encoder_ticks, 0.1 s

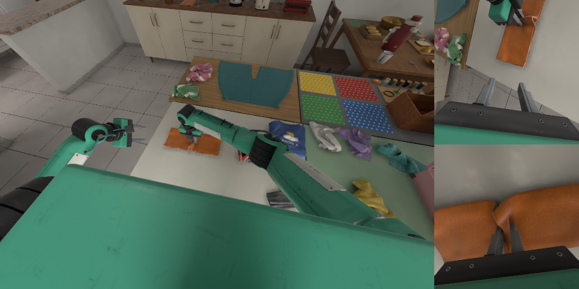R joints 57 -19 -82 49 53 -83 68, 535 239 818, 1 1 -100, 0 -100 -1, 14. L joints -29 47 25 130 -123 67 106, 434 436 962, 58 -19 -79, -81 -10 -57, 46. Torso joints 725. Base. Head 12 58. Camera 120 18 1502, 52 11 -85, 21 -98 0
2691,1826,1116,2602,2656,1109,2824,14,1723,2584,2335,3523,647,2815,3258,46,725,0,0,2048,2184,2708

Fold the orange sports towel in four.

2691,1820,1116,2587,2658,1106,2817,7,1724,2584,2335,3523,648,2815,3258,46,725,0,0,2048,2183,2708
